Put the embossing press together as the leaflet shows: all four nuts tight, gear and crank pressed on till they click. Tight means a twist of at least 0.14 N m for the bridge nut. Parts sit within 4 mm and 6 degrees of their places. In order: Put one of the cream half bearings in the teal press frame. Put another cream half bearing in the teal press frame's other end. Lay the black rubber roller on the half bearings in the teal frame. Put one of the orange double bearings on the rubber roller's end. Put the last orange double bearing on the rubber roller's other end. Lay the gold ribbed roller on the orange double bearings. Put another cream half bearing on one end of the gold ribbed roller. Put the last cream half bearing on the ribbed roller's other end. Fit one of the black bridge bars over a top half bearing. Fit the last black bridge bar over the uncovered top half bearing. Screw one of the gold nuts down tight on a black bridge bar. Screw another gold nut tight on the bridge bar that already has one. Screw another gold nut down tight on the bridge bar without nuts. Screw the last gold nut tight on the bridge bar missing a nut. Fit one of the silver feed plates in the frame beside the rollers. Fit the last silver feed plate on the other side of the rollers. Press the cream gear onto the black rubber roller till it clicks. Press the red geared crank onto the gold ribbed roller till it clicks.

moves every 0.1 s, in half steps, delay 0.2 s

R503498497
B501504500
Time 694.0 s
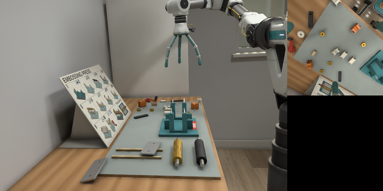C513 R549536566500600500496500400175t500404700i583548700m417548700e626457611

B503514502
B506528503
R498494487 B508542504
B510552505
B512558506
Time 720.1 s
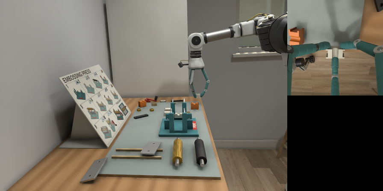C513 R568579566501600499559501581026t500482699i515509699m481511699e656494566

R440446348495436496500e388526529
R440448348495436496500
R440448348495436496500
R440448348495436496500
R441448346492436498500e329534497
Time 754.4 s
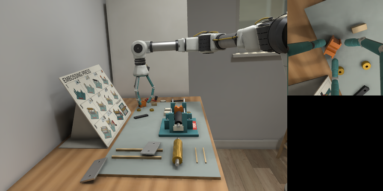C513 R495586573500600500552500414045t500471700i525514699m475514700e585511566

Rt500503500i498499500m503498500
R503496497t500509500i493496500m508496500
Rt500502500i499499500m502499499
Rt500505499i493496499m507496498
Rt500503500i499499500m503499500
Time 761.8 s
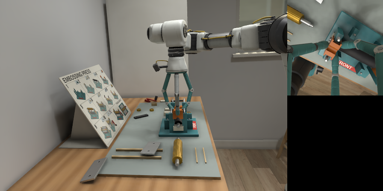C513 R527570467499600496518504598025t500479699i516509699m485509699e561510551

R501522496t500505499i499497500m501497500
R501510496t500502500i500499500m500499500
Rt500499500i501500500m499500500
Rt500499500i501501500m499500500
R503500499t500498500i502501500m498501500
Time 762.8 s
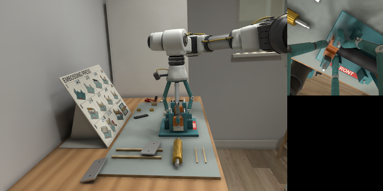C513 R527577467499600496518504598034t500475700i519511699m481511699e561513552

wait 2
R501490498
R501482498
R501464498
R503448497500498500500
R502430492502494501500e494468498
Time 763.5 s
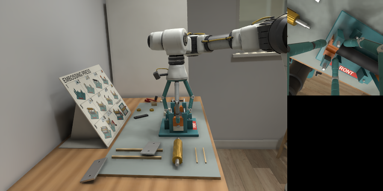C513 R527576467499600496518504598041t500473700i523513700m477514700e561512552

R501422485502488501500t500498500i502501500m498501500
R495426469502472501500t500493500i506504500m494503500
R492440453502454501500
R488466435501434503500
R486492422503418503500
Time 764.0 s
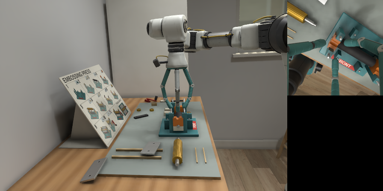C513 R527564466499600496512504599046t500471700i525514700m475515700e558507550

R484518413503408503500
R484536408504404501500
R484550407504404501500e443522429
R484558407502404501500e448524426
R482562406501402503500
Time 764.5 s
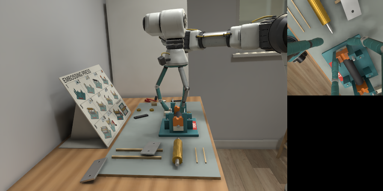C513 R524563451499600498459502591055t500466700i529517700m471517700e546507537

R484562408501404503500
R484558415501410503500
R487552424502420501500
R490540440502438501500
R495526456500456500500
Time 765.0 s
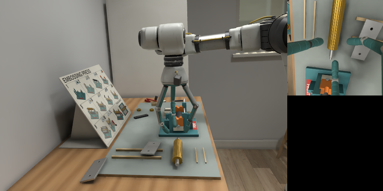C513 R520575433500600499412500547055t500466700i529517700m471517700e536512520

R498514474499474502500
hold
hold
hold
hold
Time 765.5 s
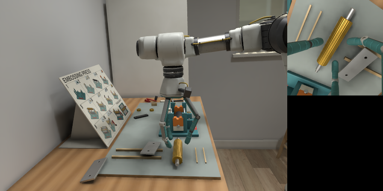C513 R518581425500600500402500518055t500466700i529517700m471517700e532514513

R500502500
R500508500
R499520502
R500530500
R500536500
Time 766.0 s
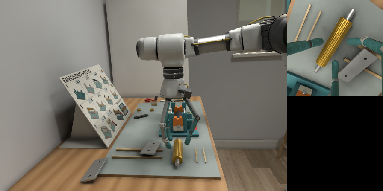C513 R518582425500600500401500517055t500466700i529517700m471517700e532515513

R501536498
R503528499
R503520499
R503512499
hold
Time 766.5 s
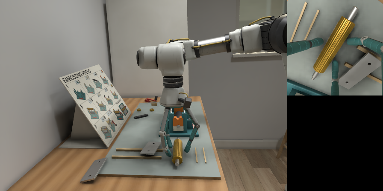C513 R518588426500600500402500517055t500466700i529517700m471517700e533518513

hold
Rt500504500i497498500m503498500
Rt500509500i492495500m508495500
Rt500502499i498498499m503499499
Rt500507498i492495498m509495498
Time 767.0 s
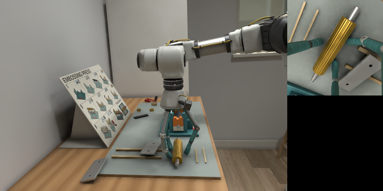C513 R518590426500600500402500517051t500468700i528516700m472516700e533519513

Rt500513496i485491495m516491495
Rt500519495i477487493m522487493
Ri483488494m516488494
Rt500520495i491488496m509488496
Rt500518496i497488498m504487498
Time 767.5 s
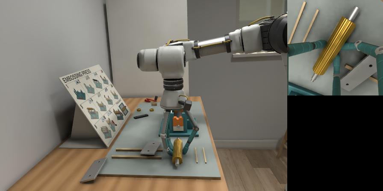C513 R518590426500600500402500517026t500474698i511512696m489512697e533519513

Ri498487498m503486498
Ri498485497m503485497
hold
Rt500518495i499485498m502485497
R503496499
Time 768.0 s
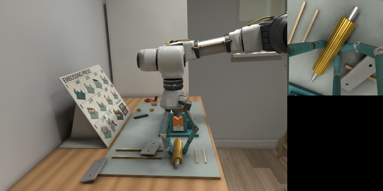C513 R518590426500600500402500517025t500474699i511511697m489511697e533519513

R503490497i500485497m500485497
R503482499
R504464501t500519494i501485497m499485497
R505442510
R506416525t500521494i502486498m499486498
R510396545
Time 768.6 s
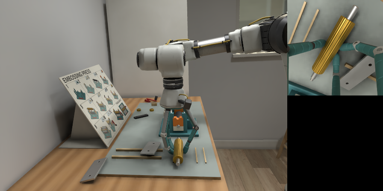C513 R518588426500600500401500517025t500472699i511509697m489509697e533518513

R513386569
R519388590
R521398610
R523414623
R525434636
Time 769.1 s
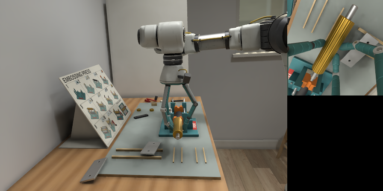C513 R520570436499600500402499517025t500472699i512508697m489508697e537509522

R525452643
R528470648e611490616
R528482646e618496608
R527492631e613498592
R522502608e602504575
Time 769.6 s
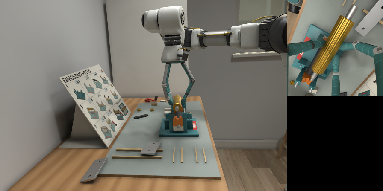C513 R524558463499600499401499517025t500472699i512508697m489509697e553505545

R516512575e574506549
R511518544e549508531
R506516521e527508515
R504512508e516506509
R502504501e509504505
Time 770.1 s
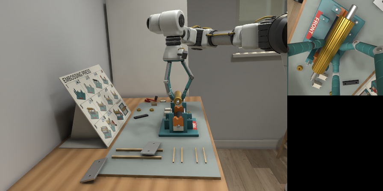C513 R527560484499600499401500517025t500472699i512508697m489509697e571505559

R503500499501500498500t500522493i502488498m498487498e507502504
hold
R503494497
hold
hold
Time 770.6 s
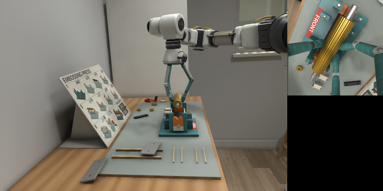C513 R528563485500600500401500517025t500472699i512508697m489509697e572506560

R503496497503500499500
R503500497506502500500
R503512497511502499500
R503524497513502498500
R504532495513502498500
R502532494511502497500
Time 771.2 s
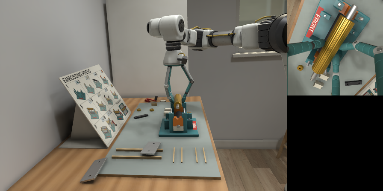C513 R528565485500600503402500518025t500472699i512508697m489509697e571506559

R501524496
R503516497
R502508494500500500500
R502502492
R502498492496500501500
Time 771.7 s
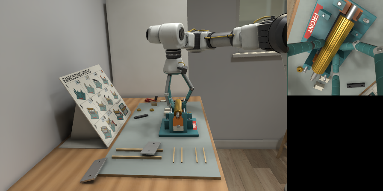C513 R528571485502600509402500519025t500472699i512508697m489509697e567508556

R502498494493500502500
R503500499491500501500
R502502501489500501500
R504504501
R504506501
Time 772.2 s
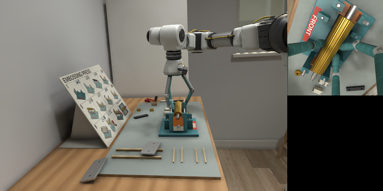C513 R528573484501600505402500519025t500472699i512508697m489509697e569509557

R504506501497500501500
R503508499t500517495i499494499m501494499
R503504499t500506499i500497500m500497500
Rt500499500i501500500m499500500
Rt500498500i502500500
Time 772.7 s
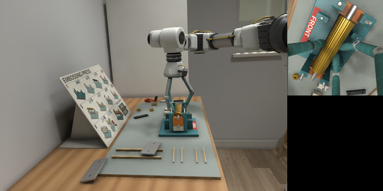C513 R528575485500600502402500519025t500472699i511509697m489510697e572510559

Rt500498500i503500500m497500500
Rt500498500i503501500
Rt500495500i508503501m492503501
Rt500496500i512505501m486505501
Rt500499500i510504502m486505501
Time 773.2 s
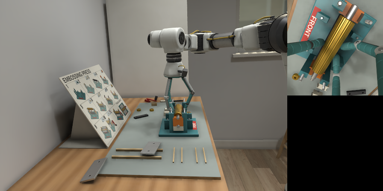C513 R528575485500600502402500519032t500469699i514511697m487511698e572510559

Rt500502500m492503501
Rt500504500i503501501m498501501
hold
hold
R505496497
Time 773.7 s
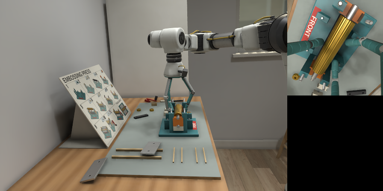C513 R528575485501600502402500519049t500468699i526515699m473516699e572510559

hold
R505496497
R505496497
hold
R505496497
hold
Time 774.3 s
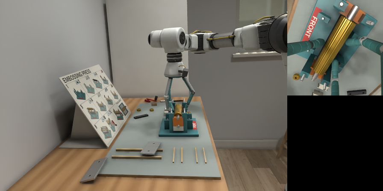C513 R528575485500600502402500519049t500469699i526515699m473516699e572510559

hold
hold
R503490499
R503482499
R503464499
R502448501
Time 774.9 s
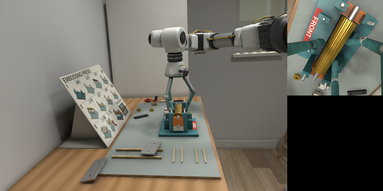C513 R529575485501600502402500519049t500469699i526515699m473516699e573510559

R499434515500506500500
R497432535500512500500t500502500i499499500m502499500
R495442566500524500500t500504499i495497499m505497499
R492460594499534502500t500501500i499499500m501499500
R489490616499542502500t500505499i494496499m506496499
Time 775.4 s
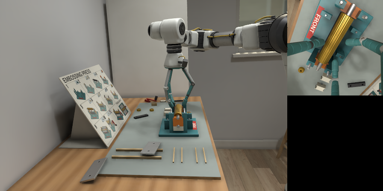C513 R529565487500600502402500521048t500470699i526515699m474516699e574507560

R488518627497544501500t500499501i501501501m499501501
R489550625498544499500
R489572616500540500500i503502501
R492584603500536500500
R495584587501530503500m499500500
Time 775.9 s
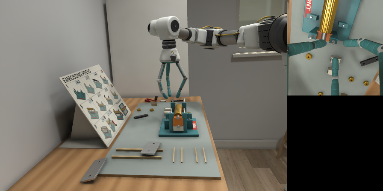C513 R526564508500600500411500546042t500472699i523514699m477514700e590506568

R498568565501522503500
R498548544501516503500
R499526523
hold
hold
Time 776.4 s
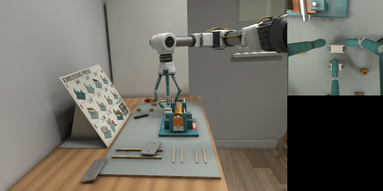C513 R524580525500600500422500563044t500471700i524514700m475514700e601508571

hold
hold
R501502498
R501508498
R501516498
R501524498
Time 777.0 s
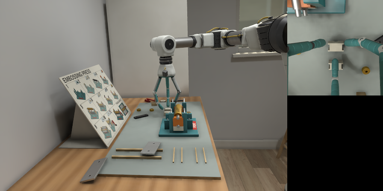C513 R524581527500600500423500564045t500471700i524514700m475514700e602508571

R501528498
R501530498
R501524498
R501516498
hold
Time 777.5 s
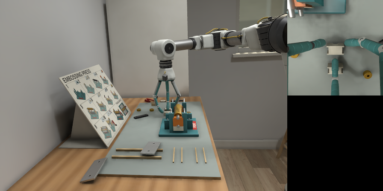C513 R524586527500600500423500564045t500471700i524514700m475514700e601509571

hold
hold
R503498499t500503500i497498500m503498500
Rt500509500i493496500m508495500
Rt500503499i497498499m503498499
Rt500505498i494496498m506496498
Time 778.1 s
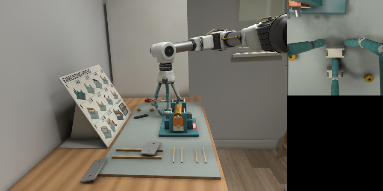C513 R524589527500600500423500564044t500472700i524514700m475514700e601509571

Rt500504500i497498500m503498500
Rt500503501
Rt500498501i501501501m501500500
Rt500500499i496499499m505498498
hold
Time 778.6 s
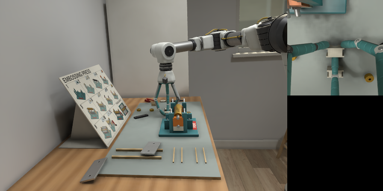C513 R524589527500600500423500564029t500480700i518510699m481510700e601509571

Rt500505499i494497499m506496499
Ri495498499
Rm507496499
Rt500502500i496500499m506497498
hold
hold
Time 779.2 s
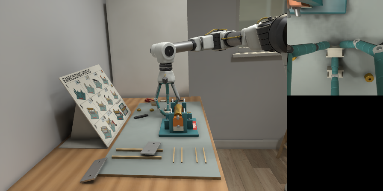C513 R524589527500600500423500564026t500481699i516508699m482510700e601509571

R501492498
R501482496
R503464490
R508444482499500497500
R514422464497500495500i495501499e486486498
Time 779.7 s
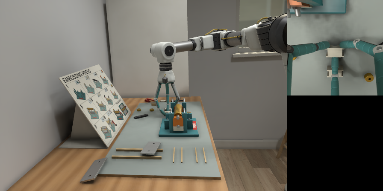C513 R524588527500600500423500564026t500481699i516508699m482510699e601509571

R519404447497500491500e471484493
R523392430497500489500
R527390418498500487500t500502499i496498499
R531402411499500485500
R531422411499500485500
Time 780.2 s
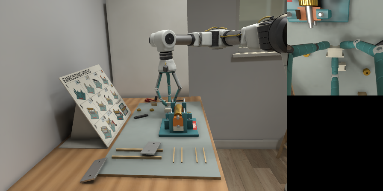C513 R526574520503600498423504564026t500481699i516509699m482510700e598507570

R527450423498500487500
R522478438499500489500i496500499
R516496459
R507504477
hold
